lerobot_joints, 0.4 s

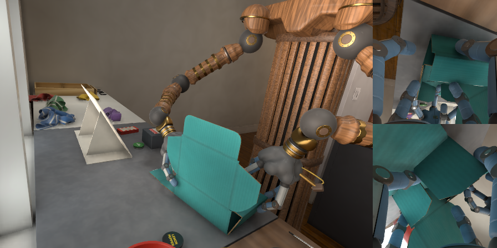R joints 45 53 -101 88 106 -50 -73, 609 57 918, -12 81 -57, -9 56 82, 83, tips 0 -43 179, 93 1 183, 0 60 179, -87 -1 179. L joints 88 57 -109 124 65 -74 -74, 509 258 943, 12 -38 -92, 42 86 -29, 94, tips 0 59 180, 55 0 179, 0 -55 179, -59 -4 180. Torso joints 476. Base. Camera 1061 598 1323, -57 -77 -29, -82 56 11
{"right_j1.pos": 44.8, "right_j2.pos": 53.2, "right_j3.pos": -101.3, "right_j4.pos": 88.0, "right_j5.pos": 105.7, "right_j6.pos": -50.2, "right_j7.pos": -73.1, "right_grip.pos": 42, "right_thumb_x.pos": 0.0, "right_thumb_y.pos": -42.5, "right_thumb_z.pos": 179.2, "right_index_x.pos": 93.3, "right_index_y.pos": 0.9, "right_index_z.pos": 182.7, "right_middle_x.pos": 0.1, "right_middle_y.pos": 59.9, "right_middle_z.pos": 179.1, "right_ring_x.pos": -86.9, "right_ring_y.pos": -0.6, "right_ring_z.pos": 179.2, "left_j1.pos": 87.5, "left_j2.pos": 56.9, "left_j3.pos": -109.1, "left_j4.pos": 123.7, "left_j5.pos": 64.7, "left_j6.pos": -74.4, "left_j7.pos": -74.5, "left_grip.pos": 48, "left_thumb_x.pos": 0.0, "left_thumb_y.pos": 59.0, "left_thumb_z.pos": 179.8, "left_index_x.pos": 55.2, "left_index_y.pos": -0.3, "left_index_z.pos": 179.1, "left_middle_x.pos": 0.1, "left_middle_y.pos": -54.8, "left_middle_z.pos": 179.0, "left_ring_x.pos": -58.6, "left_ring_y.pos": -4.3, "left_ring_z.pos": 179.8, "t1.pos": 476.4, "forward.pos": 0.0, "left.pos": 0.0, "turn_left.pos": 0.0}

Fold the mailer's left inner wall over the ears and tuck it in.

{"right_j1.pos": 45.0, "right_j2.pos": 53.2, "right_j3.pos": -101.5, "right_j4.pos": 88.3, "right_j5.pos": 105.5, "right_j6.pos": -49.9, "right_j7.pos": -72.7, "right_grip.pos": 42, "right_thumb_x.pos": 0.0, "right_thumb_y.pos": -41.5, "right_thumb_z.pos": 178.2, "right_index_x.pos": 89.2, "right_index_y.pos": 1.6, "right_index_z.pos": 183.5, "right_middle_x.pos": 0.1, "right_middle_y.pos": 60.4, "right_middle_z.pos": 179.3, "right_ring_x.pos": -88.0, "right_ring_y.pos": 1.7, "right_ring_z.pos": 178.2, "left_j1.pos": 86.0, "left_j2.pos": 57.4, "left_j3.pos": -107.7, "left_j4.pos": 122.0, "left_j5.pos": 68.4, "left_j6.pos": -75.6, "left_j7.pos": -75.6, "left_grip.pos": 46, "left_thumb_x.pos": 0.0, "left_thumb_y.pos": 53.7, "left_thumb_z.pos": 178.3, "left_index_x.pos": 55.1, "left_index_y.pos": -0.3, "left_index_z.pos": 179.2, "left_middle_x.pos": 0.3, "left_middle_y.pos": -55.3, "left_middle_z.pos": 179.1, "left_ring_x.pos": -53.8, "left_ring_y.pos": -0.2, "left_ring_z.pos": 179.0, "t1.pos": 476.4, "forward.pos": 0.0, "left.pos": 0.0, "turn_left.pos": 0.0}
